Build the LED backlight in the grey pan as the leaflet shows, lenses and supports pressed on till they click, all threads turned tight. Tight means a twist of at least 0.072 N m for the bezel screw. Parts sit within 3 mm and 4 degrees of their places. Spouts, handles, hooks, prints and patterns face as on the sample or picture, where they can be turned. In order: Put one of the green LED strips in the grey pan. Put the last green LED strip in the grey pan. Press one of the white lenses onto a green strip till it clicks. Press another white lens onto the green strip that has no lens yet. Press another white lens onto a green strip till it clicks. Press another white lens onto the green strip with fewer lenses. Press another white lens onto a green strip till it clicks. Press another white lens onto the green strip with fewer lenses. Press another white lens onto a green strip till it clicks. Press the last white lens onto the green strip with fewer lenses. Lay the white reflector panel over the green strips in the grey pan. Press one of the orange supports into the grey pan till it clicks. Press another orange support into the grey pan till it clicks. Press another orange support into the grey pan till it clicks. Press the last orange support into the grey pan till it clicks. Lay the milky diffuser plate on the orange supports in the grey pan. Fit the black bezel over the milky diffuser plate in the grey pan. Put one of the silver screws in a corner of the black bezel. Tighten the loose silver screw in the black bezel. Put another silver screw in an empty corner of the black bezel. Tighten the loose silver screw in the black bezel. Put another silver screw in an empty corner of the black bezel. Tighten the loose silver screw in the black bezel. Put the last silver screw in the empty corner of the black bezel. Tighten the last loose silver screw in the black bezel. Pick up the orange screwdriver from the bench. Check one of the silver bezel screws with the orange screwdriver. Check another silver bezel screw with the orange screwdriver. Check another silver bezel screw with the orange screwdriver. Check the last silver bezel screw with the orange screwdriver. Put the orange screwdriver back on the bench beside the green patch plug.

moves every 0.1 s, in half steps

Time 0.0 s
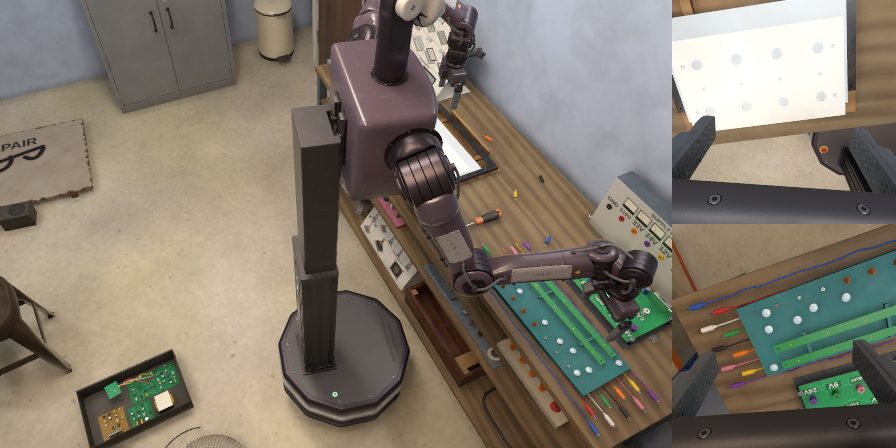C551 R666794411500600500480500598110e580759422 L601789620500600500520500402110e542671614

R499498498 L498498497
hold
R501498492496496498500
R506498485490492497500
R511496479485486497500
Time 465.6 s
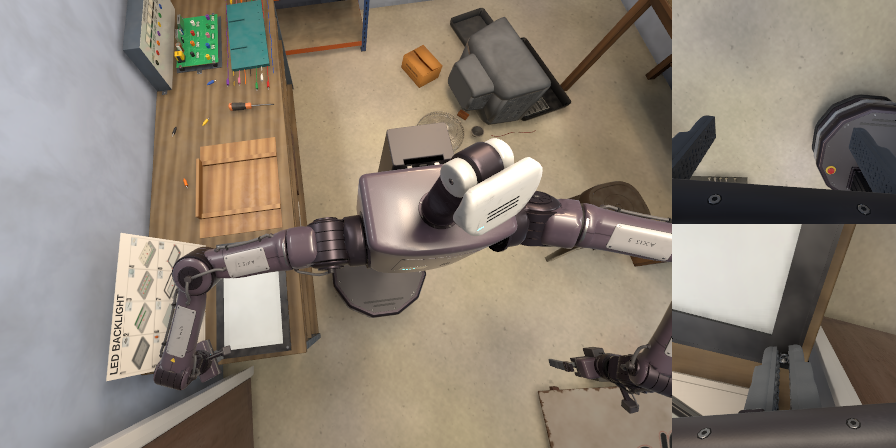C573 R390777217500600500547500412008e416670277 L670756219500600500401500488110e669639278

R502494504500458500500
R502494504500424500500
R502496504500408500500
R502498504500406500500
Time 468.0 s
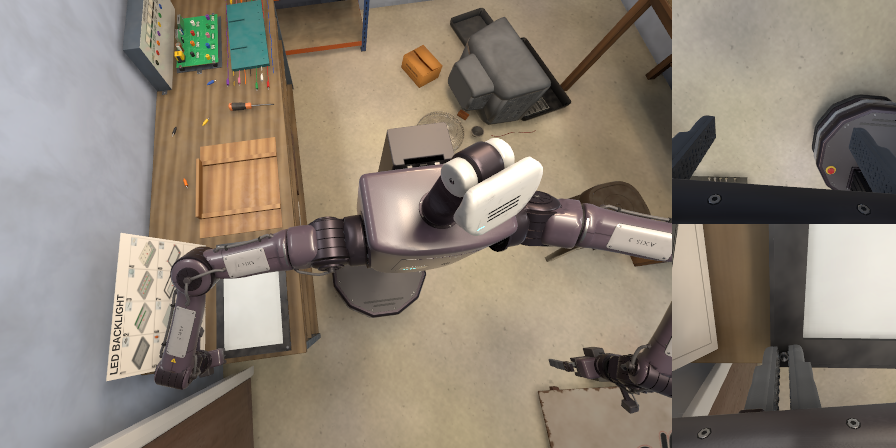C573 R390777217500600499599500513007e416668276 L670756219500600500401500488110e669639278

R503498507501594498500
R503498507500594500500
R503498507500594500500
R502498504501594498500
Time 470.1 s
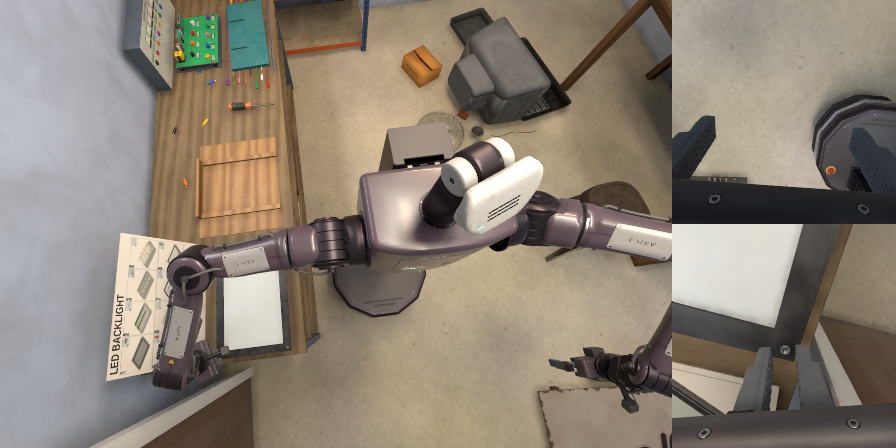C573 R390773218500600500546500411018e416664276 L670756219500600500401500488110e669639278

hold
hold
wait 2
R502496504
hold
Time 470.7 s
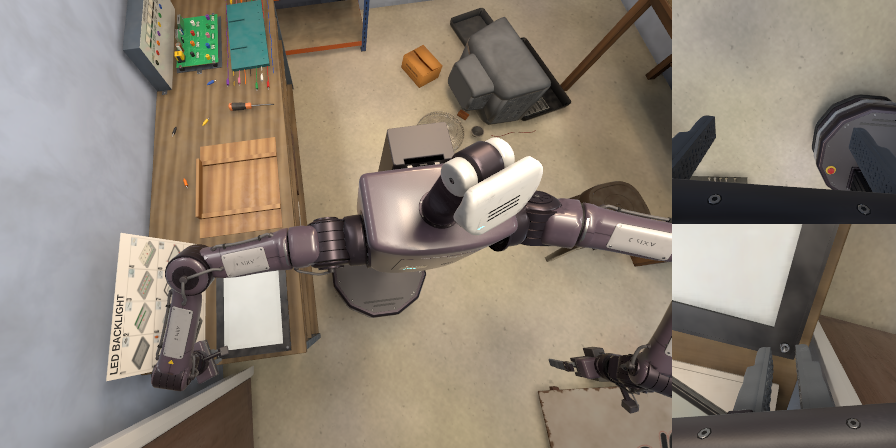C573 R390772218500600500546500411018e416663276 L670756219500600500401500488110e669639278

R501496506500496500500
R501498508501490498500
R502498511501484498500
R501496513503480500500
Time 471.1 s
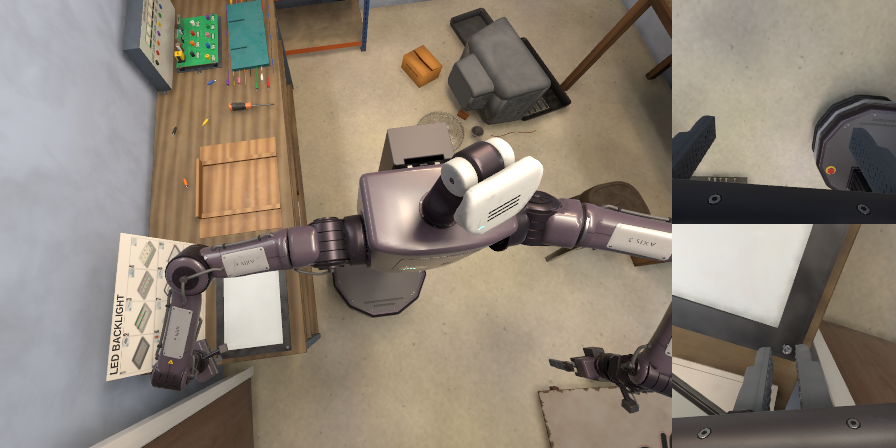C573 R390772219501600501552500415018e416663276 L670756219500600500401500488110e669639278

R501496516503474500500
R502496518502470497500
R499494522505466496500
R500494524505460496500
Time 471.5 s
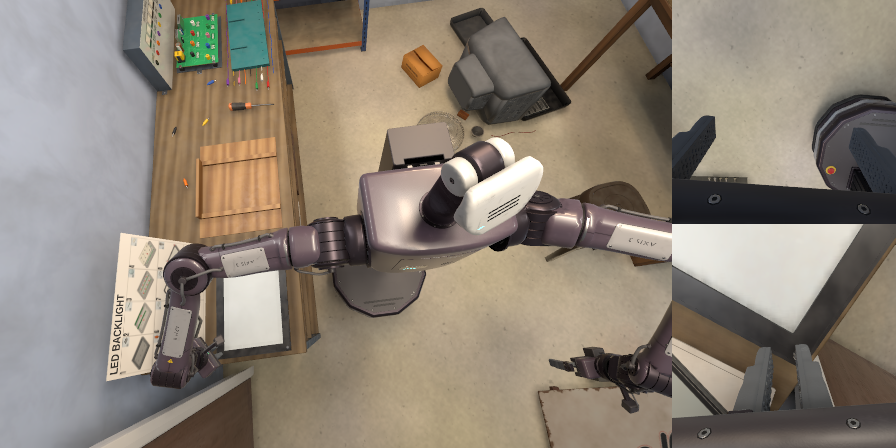C573 R390772222502600504570502429018e416662276 L670756219500600500401500488110e669639278

R500496527503456495500
R498494530503454495500e500490503 Le500500497
R497492535505450493500
R496490537506448492500
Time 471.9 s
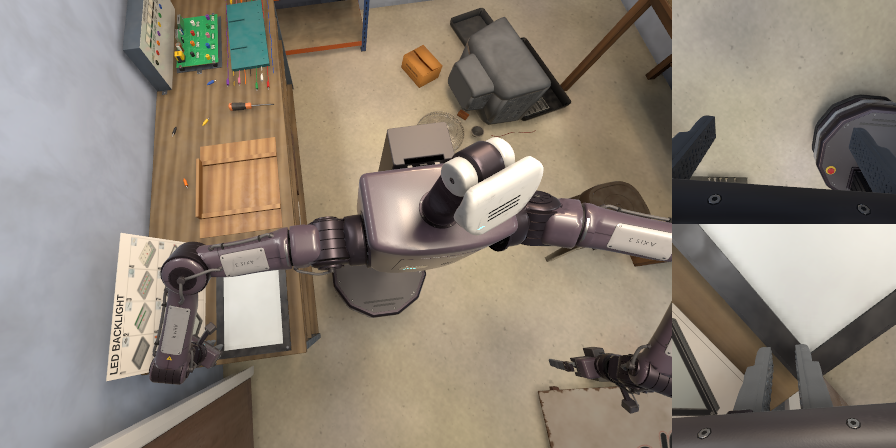C573 R389771227504600507589500453018e416658276 L670756219500600500401500488110e669639278

R494492543506444492500e499490504
R494490543505442489500e499492504
R494488543504442488500e500488503
R492488549505440486500e499488509
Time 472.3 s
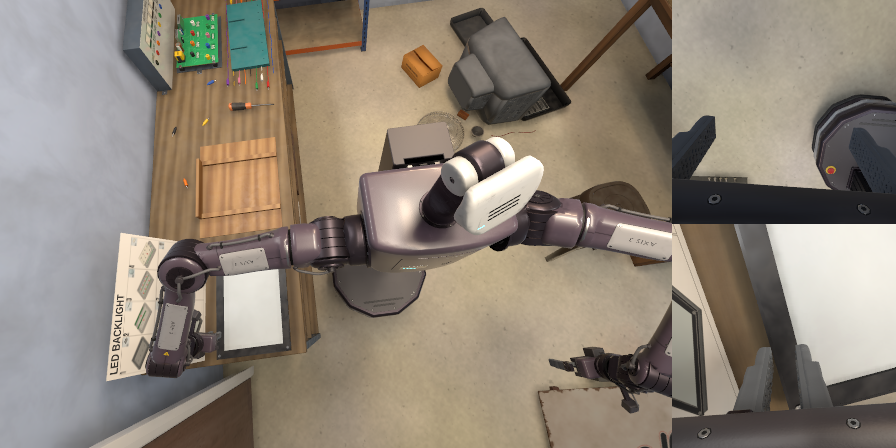C573 R388769237507599515600493500018e416655277 L670756219500600500401500488110e669639278

R493486551503438485500e499490512
R492486553503438482500e499488512
R492484556501438481500e501484506
R493486559499438480500e500486510
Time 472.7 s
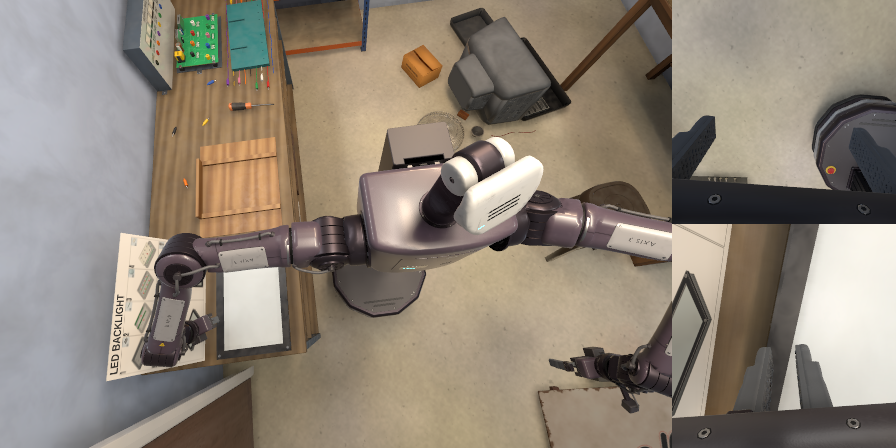C573 R386766248511597521587480545018e416652279 L670756219500600500401500488110e669639278

R494484557499440480500e500488510
R496482558499442477500e501488513
R496482561497442476500e501488513
R498484562495444477500e500490514
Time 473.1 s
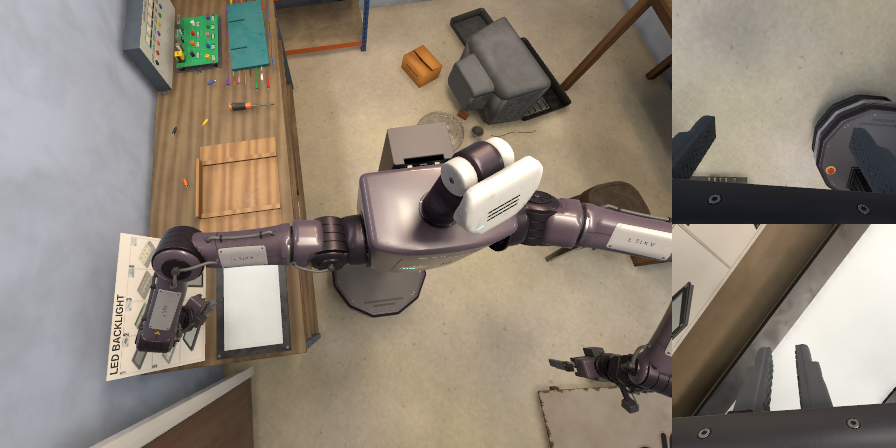C573 R385763260517595526554469578018e416648282 L670756219500600500401500488110e669639278

R500484562495446477500e500488517
R502484560493448475500e501488516
R502484560493450475500e501490516
R506484558491452474500e501492516
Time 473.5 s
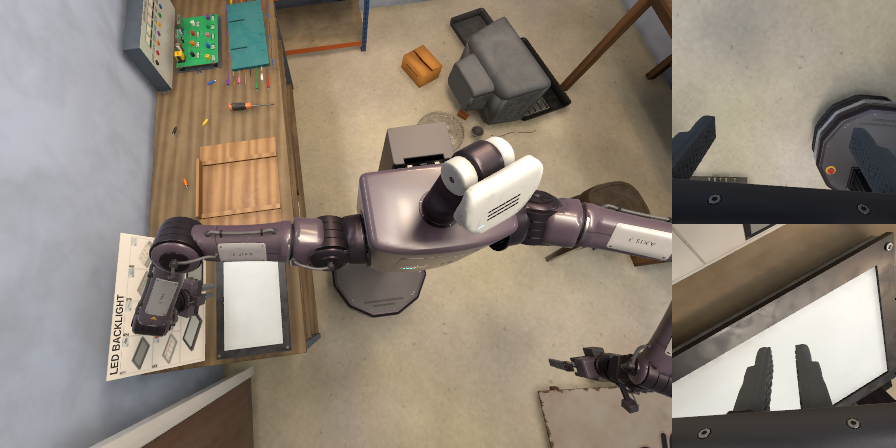C573 R385760274524593529513467594018e417645286 L670756219500600500401500488110e669639278

R508484555490456476500e501492516
R506486553489460477500e501492516
R509486550489462477500e501494516
R510488549488466479500e501494516
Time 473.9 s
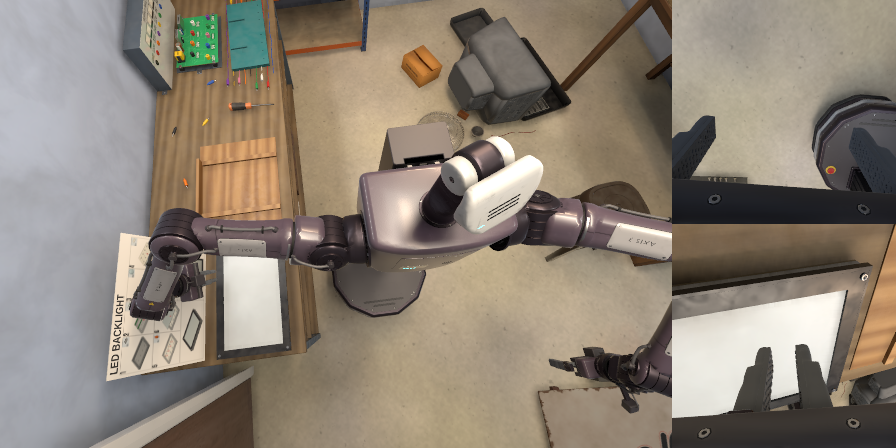C573 R386757285531590530478476595018e417643290 L670756219500600500401500488110e669639278

R510490544489470480500e502494514
R511490540490472483500e502494511
R509490536489474485500e502494511
R510492531489478485500e500498510
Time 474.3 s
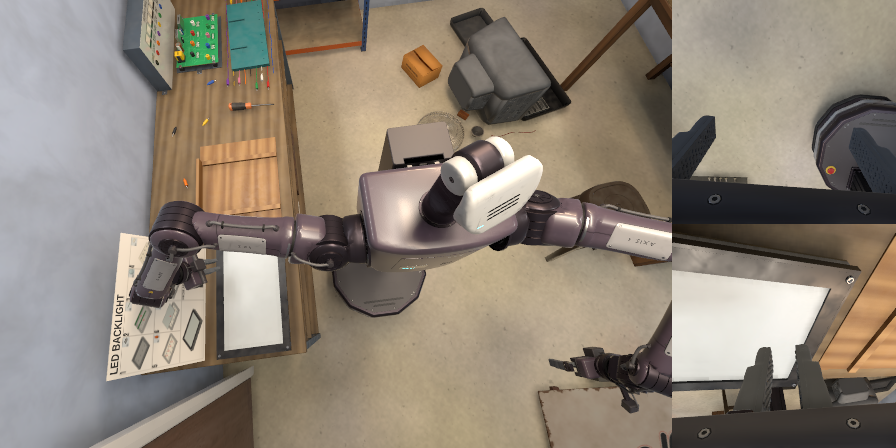C573 R388755293536588530458487590018e417642293 L670756219500600500401500488110e669639278

R510494527492482487500e501498508
R508494523493486490500e501498506
R507494517493488493500e499500504
R505496513496492495500e501500506
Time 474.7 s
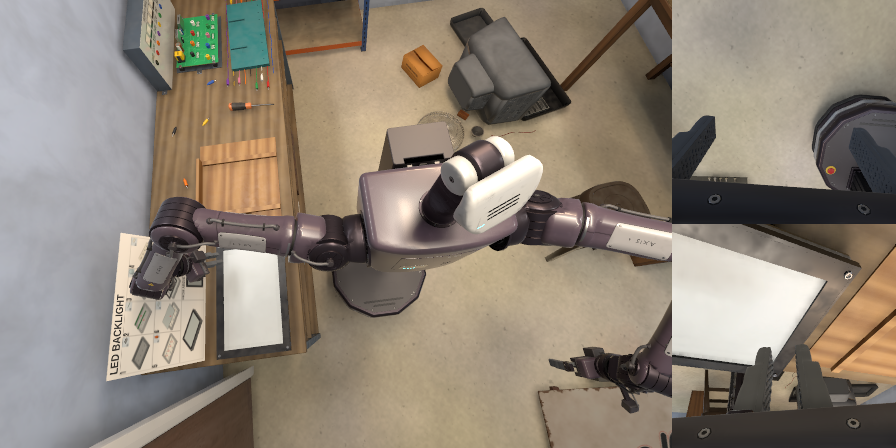C573 R390754298540587529444498583018e418641295 L670756219500600500401500488110e669639277

R505498511498496496500
R503498507498498499500
hold
hold
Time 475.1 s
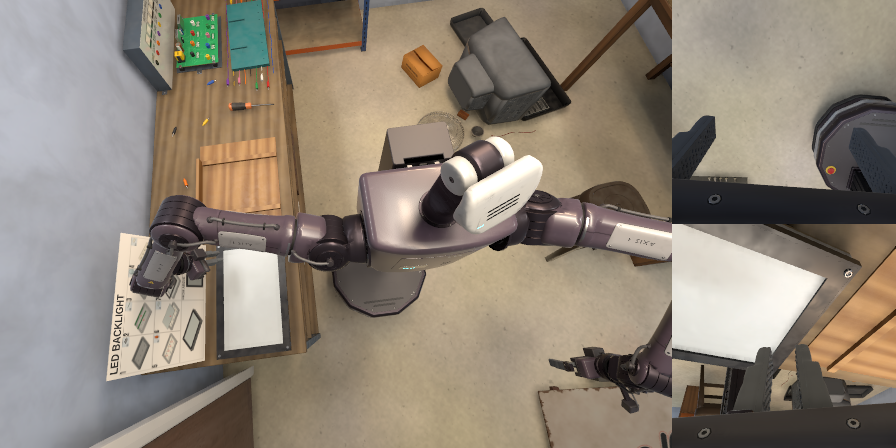C573 R390754299541587529443500582018e418641295 L670756219500600500401500488110e669639278

hold
hold
hold
R500502500
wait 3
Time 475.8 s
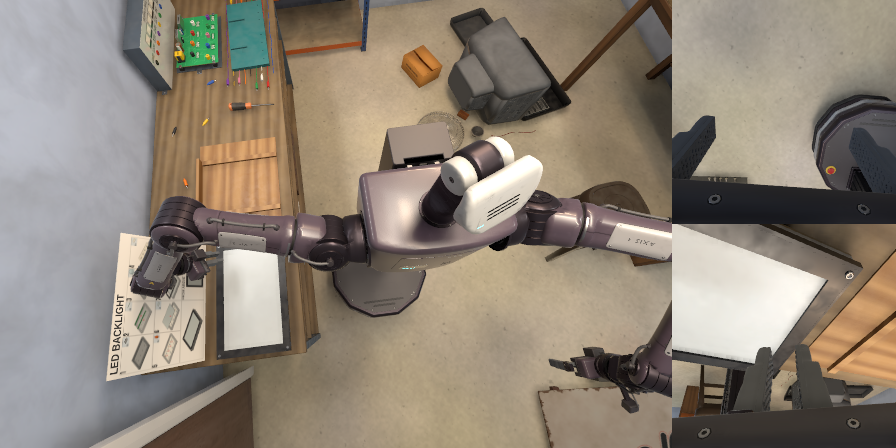C573 R390754299541587529443500582018e418642295 L670756219500600500401500488110e669639278

B498499498
B491497493
B481494485
B471491477
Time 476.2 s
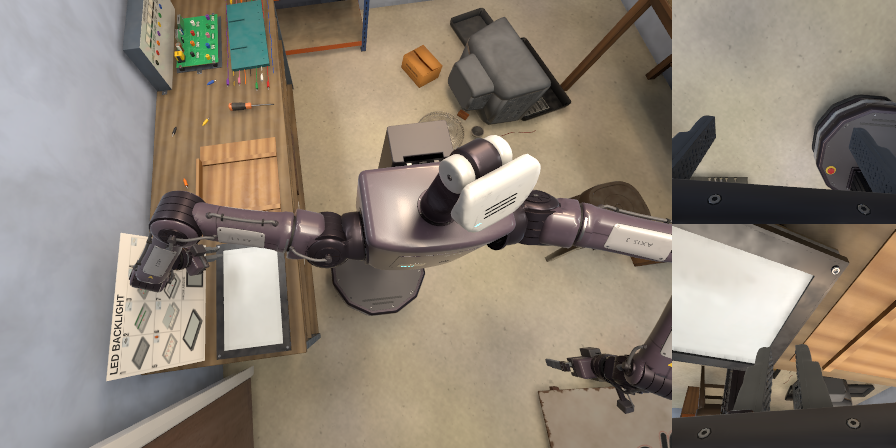C573 R389754305541587528444499583018e416642301 L667757219500600501400500490110e666639279

B463489469
B455487463
B448485458
B443483454
